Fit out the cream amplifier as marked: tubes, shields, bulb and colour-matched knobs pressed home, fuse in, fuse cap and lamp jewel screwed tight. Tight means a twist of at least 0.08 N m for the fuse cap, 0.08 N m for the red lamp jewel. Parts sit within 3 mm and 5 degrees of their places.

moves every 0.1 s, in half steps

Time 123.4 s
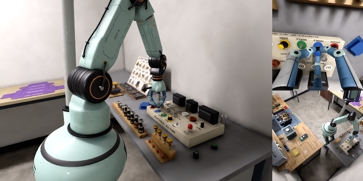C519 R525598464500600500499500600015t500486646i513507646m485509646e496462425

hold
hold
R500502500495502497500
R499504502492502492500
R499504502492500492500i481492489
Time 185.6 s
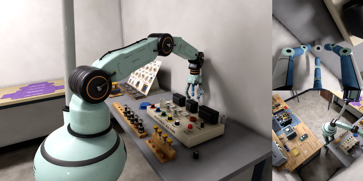C519 R587602501500600500426500567044t500470646i526515646m474515647e526513446

hold
R498516500t500505500i496498500m505497500
R498534499
R498540499t500505500i496498500
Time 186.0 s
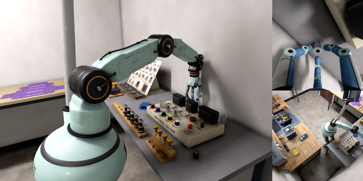C519 R587607501500600500426500567036t500474646i523513647m478513647e526514446

R500532500t500505500i496498500m505497500
R500518500t500504500i496498500m505497500
Rt500504500i496498500m505497500
Rt500504500i496498500m505497500
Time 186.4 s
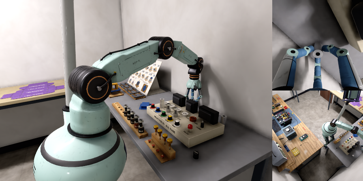C519 R587610501500600500426500567026t500479646i519511647m483510647e526516446

R500500500t500504500i496498500m505497500
Rt500502499i496498498m504497498
Rt500508496i489493494m512493493
Rt500514493i482489490m519489488
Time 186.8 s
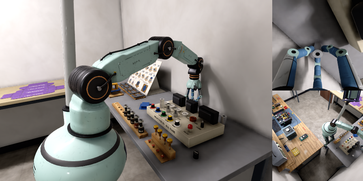C519 R587610501500600500426500567022t500481646i518510646m484509647e526516446

Rt500516492i481489489m520489487
R500496500m519489488
R498478500
R498456499
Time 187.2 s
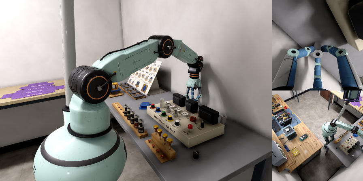C519 R587607501501600500426500567021t500481646i517509646m485509646e526515446

R495432495
R487416489
R474406479
R461410468
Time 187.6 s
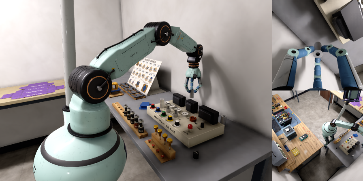C519 R583589498501600500426500567021t500481646i517509646m485509646e522501443

R448422457
R438438447
R427456437
R422474432
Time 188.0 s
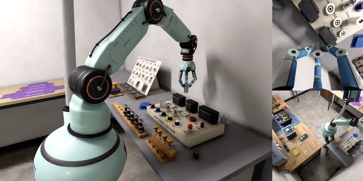C519 R569577486501600500426501567021t500481646i517509646m485509646e512478433

R418486431
R418494431499498502500
R418500431
R420504433
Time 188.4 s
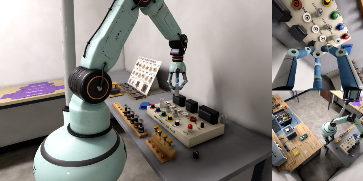C519 R551576471501600500425500566021t500481646i517509646m485509646e501464422

R425508438
R438514449
R461520466
R482522484
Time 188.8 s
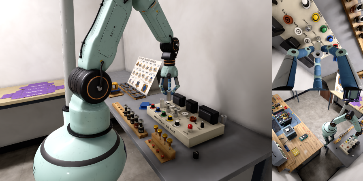C519 R540579461501600500425500566021t500481646i517509646m485509646e493457416

R495516495
hold
hold
hold
R500502502498500500500
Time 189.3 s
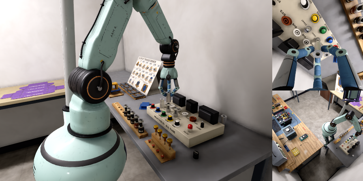C519 R540580461500600500425500566021t500481646i517509646m485509646e494457416

R501504504496500501500
R503504503496500501500
R503504503496500501500
R500516502
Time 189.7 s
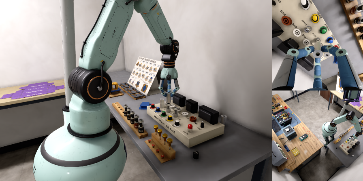C519 R540581462500600497425502566021t500481646i517509646m485509646e495459418

R500528500
R500532500
R500530500
R500532500
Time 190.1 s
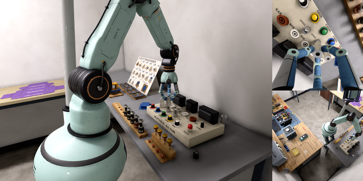C519 R540587462499600497425502566021t500481646i517509646m485509646e498461421

R500530500
R500522500
R500512500i480490489m518489489
R500506500
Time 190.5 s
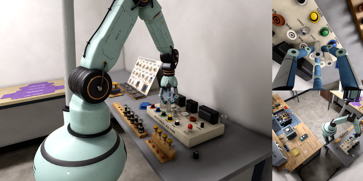C519 R540592462499600497425502566021t500481646i517510646m485509646e500463423

R500506500
hold
hold
hold
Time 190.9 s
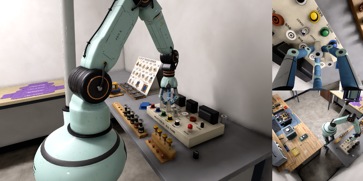C519 R540593462499600497425502566021t500481646i517510646m485508646e500464423

R500510500t500523487i471484480m528484480
R500520500t500531480i463479469m536479469
R500524500i463479468m536479468
R500522500t500531480
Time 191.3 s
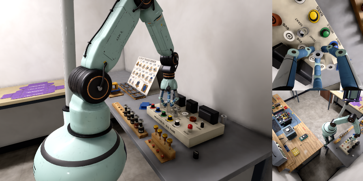C519 R540596462499600497425502566020t500482645i516510645m485508646e502465424

R500522500t500530480
R500528500m537479467
R500528502
hold
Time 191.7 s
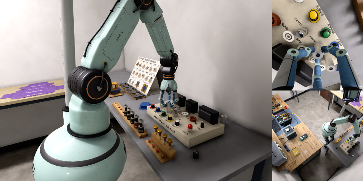C519 R540597462500600497425502566020t500482645i517510644m486508644e502466425

R500516500
R500504500
R500496500
R500490500
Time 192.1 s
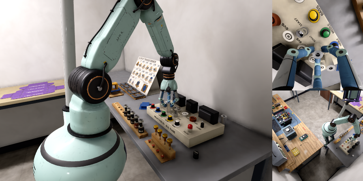C519 R540597462499600497425502566020t500482645i517509645m486508645e502466425

R500490500
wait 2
R500496500t500517492i479488488m521488487
R500500500t500500499i499500500m501500500
Rt500498500i501501500m498501500
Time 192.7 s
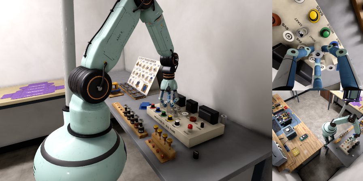C519 R540597462499600497425502566023t500480646i518510646m485508646e502465424

Rt500496500i503502500m497502500
Rt500494500i505503500m493504500
R500502500t500493501i506503500m492505501
Rt500496501i503502500
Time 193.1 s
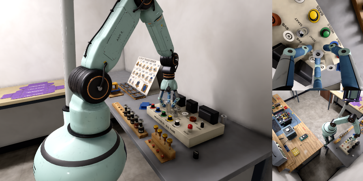C519 R540597462499600497425502566037t500473646i524513646m478513646e502465425

Rm497502501
R500488500t500497500i502501500m497502500
R500468500m498501500
R513452495500502500500
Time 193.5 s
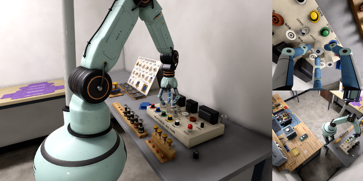C519 R540592462500600497425502566043t500470646i526514646m475515646e501464423

R536446489500508500500
R564452483500512500500
R589466475500516500500
R604480469502520500500
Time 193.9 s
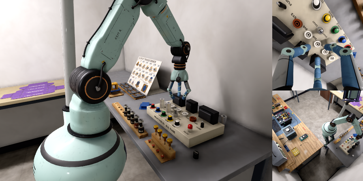C519 R556583457499600497432501574044t500470646i526515646m474515646e502463419

R607492468502522500500
R608498470501522498500
R608504470501520498500
R610508469501520498500
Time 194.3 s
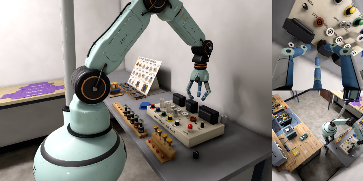C519 R579583450499600499445500584044t500470646i526515646m474515646e514470417

R607514468500520498500
R604524469500520498500
R602536471501520498500
R589550477501518498500
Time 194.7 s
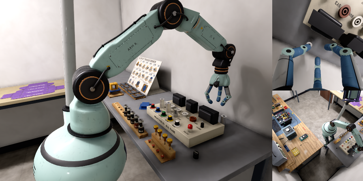C519 R602589444499600500458500591044t500470646i526515646m474515646e528484416

R568564482501514498500
R540564488501508498500
R518552496
R506532499500502498500
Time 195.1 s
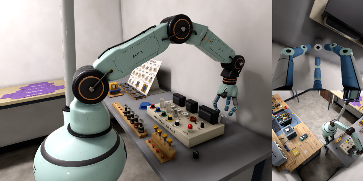C519 R609601442500600500463500593044t500470646i526515646m474515646e536497416

hold
hold
hold
R499518502t500504500i496498500m504498500
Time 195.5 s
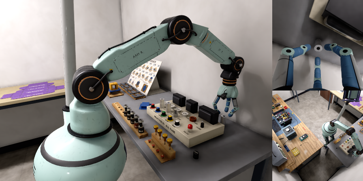C519 R609602442500600500464500593044t500470646i526515646m474515646e537498416

R497536503
R497540503t500504500m504498500
R498530500t500504500i496498500m504498500
R500518500t500504500m504498500
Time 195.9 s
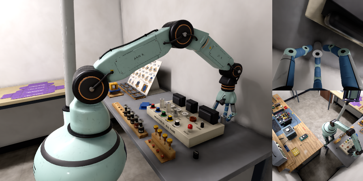C519 R609610442500600500464500593033t500476646i521512646m479512646e538502417

R500506500t500504500i496498500m504498500
Rt500504500i496498500m504498500
Rt500504500m504498500
Rt500504500i496498500m504497500
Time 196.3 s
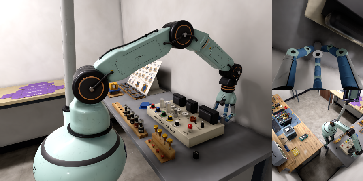C519 R609610442500600500464500593025t500480647i518511647m483510647e538502417

Rt500503499i496498498m504497498
Rt500508496i489493494m511493494
Rt500514493i482489490m518489489
R500496500t500515492i481489489m519489488
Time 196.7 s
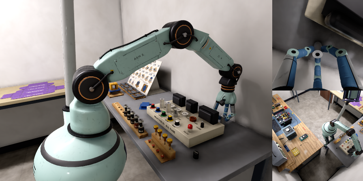C519 R609610442500600500464500593022t500481646i516509646m484509646e538502417

R496480501
R490458502
R475432508
R458414514500498500500m518489489
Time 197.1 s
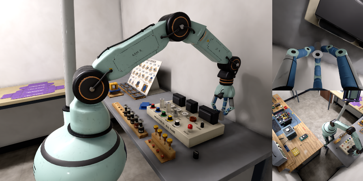C519 R605599443500600500463500593021t500481646i517509646m485509646e535495416

R445406517
R440410516
R444418515
R450426516
